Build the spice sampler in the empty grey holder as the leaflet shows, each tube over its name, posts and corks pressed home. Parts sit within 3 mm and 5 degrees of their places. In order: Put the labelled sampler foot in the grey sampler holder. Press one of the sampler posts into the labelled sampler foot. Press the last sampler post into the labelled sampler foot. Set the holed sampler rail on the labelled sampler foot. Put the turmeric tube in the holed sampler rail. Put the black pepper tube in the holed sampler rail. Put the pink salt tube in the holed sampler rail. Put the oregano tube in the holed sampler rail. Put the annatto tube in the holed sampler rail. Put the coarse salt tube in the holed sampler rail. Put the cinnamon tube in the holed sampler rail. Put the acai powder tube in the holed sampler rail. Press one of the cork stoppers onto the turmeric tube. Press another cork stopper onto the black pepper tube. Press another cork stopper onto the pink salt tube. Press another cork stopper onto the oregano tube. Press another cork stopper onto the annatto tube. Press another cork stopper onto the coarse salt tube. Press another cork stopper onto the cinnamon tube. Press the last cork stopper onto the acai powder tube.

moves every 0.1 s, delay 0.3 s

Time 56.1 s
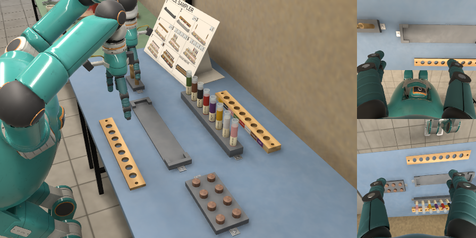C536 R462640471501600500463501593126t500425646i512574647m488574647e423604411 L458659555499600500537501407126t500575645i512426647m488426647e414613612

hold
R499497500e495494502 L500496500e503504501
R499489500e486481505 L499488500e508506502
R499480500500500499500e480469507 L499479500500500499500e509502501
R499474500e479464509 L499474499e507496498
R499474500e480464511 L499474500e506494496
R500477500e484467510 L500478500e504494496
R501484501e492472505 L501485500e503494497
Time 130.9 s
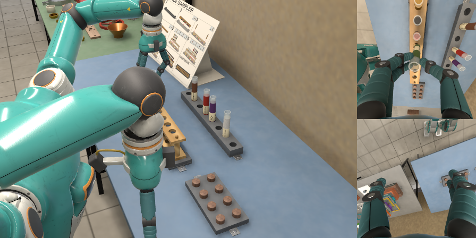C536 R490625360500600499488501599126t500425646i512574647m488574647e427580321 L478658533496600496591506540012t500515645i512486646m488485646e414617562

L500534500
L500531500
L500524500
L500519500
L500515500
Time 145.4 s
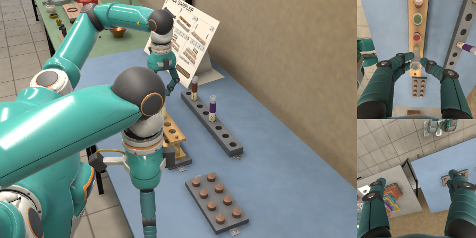C536 R490625360500600499488501599126t500425646i512574647m488574647e427580321 L486665515497600499592503540012t500516645i512487647m488486647e429618560

L500519500t500489495i500509496m500510496
L500514500
L500508500t500489496
Lt500491497i500507497m500509497
hold
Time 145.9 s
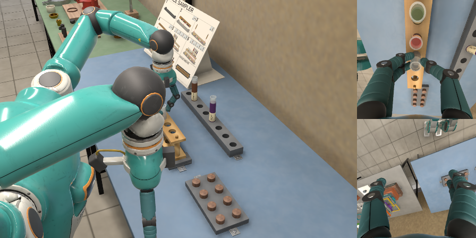C536 R490625360500600499488501599126t500425646i512574647m488574647e427580321 L486678515497600499592503540012t500516645i512488647m488486647e429621561

Lt500489496i500508497
Lt500491497i500507498m500508497
Lt500497499i500502499m500503499
L500500500t500501500i500499500m500499500
Lt500502500i500498500m500498500
L500498500t500503500i500497500m500497500
L500488500t500504500i500496500m500496500
L500478501t500509500i500489500m500490500
L502477505t500506500i500491500m500492500
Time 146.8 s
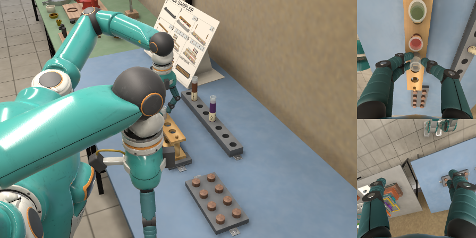C536 R490625360500600499488501599126t500425646i512574647m488574647e427580321 L486679515497600499592503540017t500519645i512485647m488484647e429621561

L505480511
L512486523
L519492535
L523498542
L524502544
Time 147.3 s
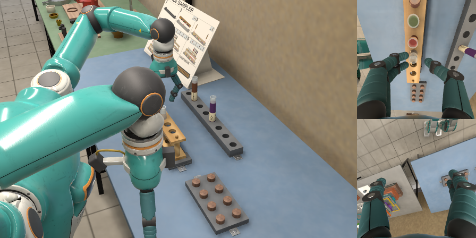C536 R490625360501600499488501599126t500425646i512574647m488574647e427580321 L489668520497600499592503540033t500526645i512476647m488476647e428619560

L524503545501500499500e504500499
L524503545
L524503545
L523504545
L523505544
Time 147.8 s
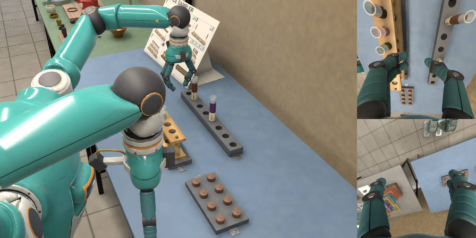C536 R490625360501600499488501599126t500425646i512574647m488574647e427580321 L501668544498600499592502540033t500526645i512476647m488475647e430620560

L522505540501499499500
L517506531
L512507522501500499500
L507506512
L504504505
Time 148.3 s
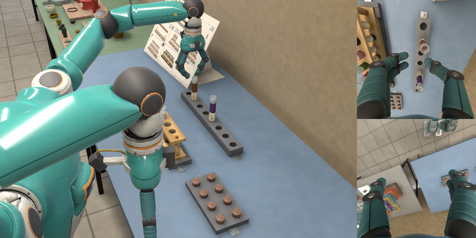C536 R490625360500600499488501599126t500425646i512574647m488574647e427580321 L512671567498600499591502541033t500526645i512476647m488475647e440623558

hold
hold
hold
hold
hold
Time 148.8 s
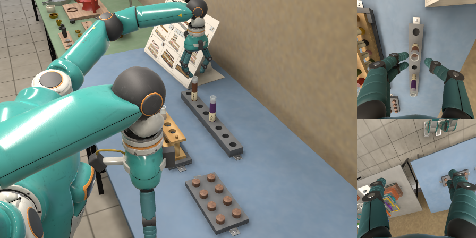C536 R490625360500600499488501599126t500425646i512574647m488574647e427580321 L514673570499600499591501541033t500526645i512476647m488475647e442624557

L500510500
L500520500t500496500i500504500m500505500
L500523500t500495500i500505500m500506500
L500520500i500505500
L499512500t500495500i500505500m500506500
Lt500495500i500505500m500506500
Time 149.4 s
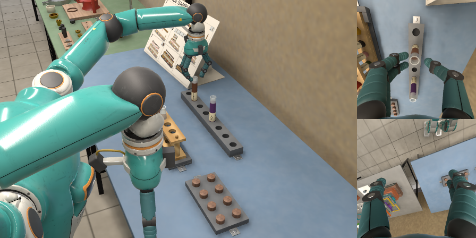C536 R490625360500600499488501599126t500425646i512574647m488574647e427580321 L514679570499600500591501541028t500523645i512478647m488478647e441626558

Li500505500m500506500
Lt500495500i500505500m500506500
Lt500501500i500505500m500501499
Lt500499500i500501500m500502499
Lt500494498i500504499m500505498
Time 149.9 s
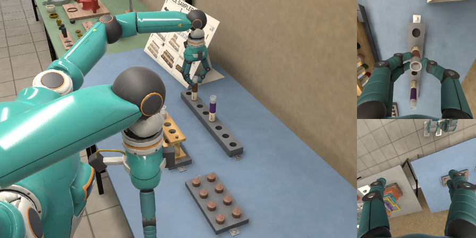C536 R490625360500600499488501599126t500425646i512574647m488574647e427580321 L513682570499600500591501541016t500517646i512484647m488485647e441627558

L501498500t500488495i500506497m500508497
L501488500t500489496
L500477499i500507497m500508497
L500473494e501490497
L501475487e502488496
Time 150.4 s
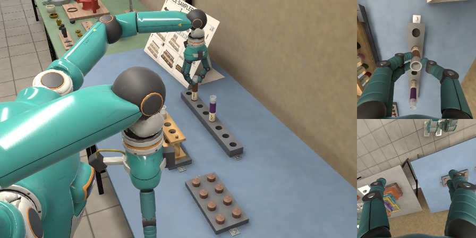C536 R490625360500600499488501599126t500425646i512574647m488574647e427580321 L513680570499600499591501541013t500516645i512486647m488486647e441627558

L503477473e503490496
L505480459e507495496
L505483452e508496495
L504485450e509495494
L499484450499500500500e508492494
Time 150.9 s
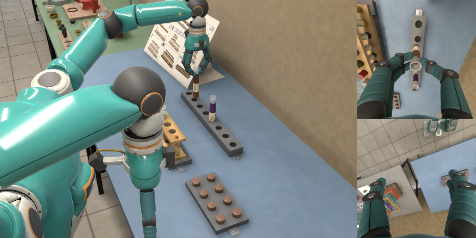C536 R490625360501600499488501599126t500425646i512574647m488574647e427580321 L515667559499600500591501541013t500516645i512486646m488486647e442622556

L493485450
L485486453i500508497
L478485456t500489496i500509497m500509497
L471485460t500488495i500510496m500510496
L466487463499500501500t500487495m500511496
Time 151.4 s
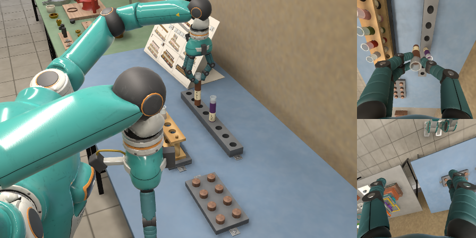C536 R490625360500600499488501599126t500425646i512574647m488574647e427580321 L513659532499600500591501541013t500516645i512486646m488486647e445618554

L464489465
L465492468
L472498475
L480505483
L490507491
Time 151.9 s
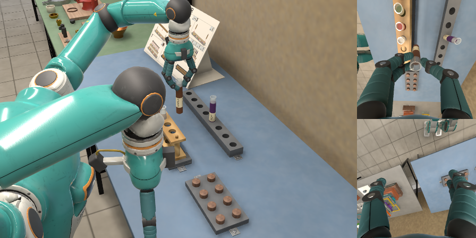C536 R490625360500600499488501599126t500425646i512574647m488574647e427580321 L496653511499600500591501541012t500516645i512486646m488487646e441615555

L497506497
L500503500500501501500
hold
L500500500
hold
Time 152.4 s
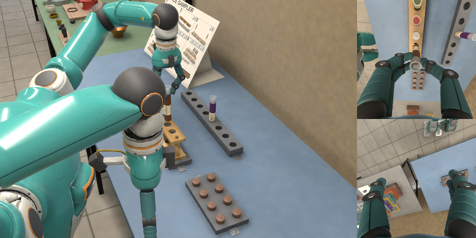C536 R490625360500600499488501599126t500425646i512574647m488574647e427580321 L491655506498600499591502541012t500516645i512486646m488487646e439615556

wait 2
L499505499
L498511498500499499500
L498516499e495501502
L499520500e497501501
L500528500
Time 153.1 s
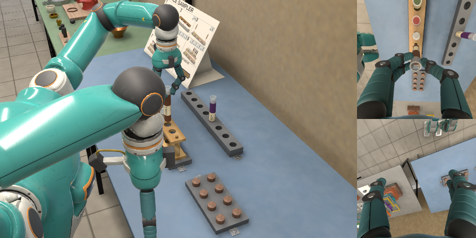C536 R490625360500600499488501599126t500425646i512574647m488574647e427580321 L490657506498600500592502540012t500516645i512486646m488487646e439616556

L500535500
L500532500
L500525500
L500519500
L500515500
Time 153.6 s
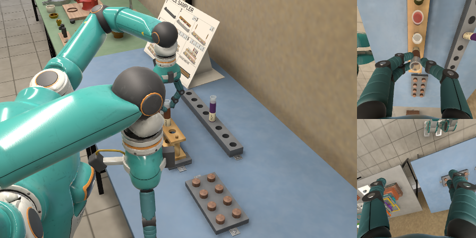C536 R490625360500600499488501599126t500425646i512574647m488574647e427580321 L490671506498600500591502541012t500516645i512486646m488487646e438619558

L500508499
hold
hold
Li500510496m500510497
Lt500490496i500508497m500507498
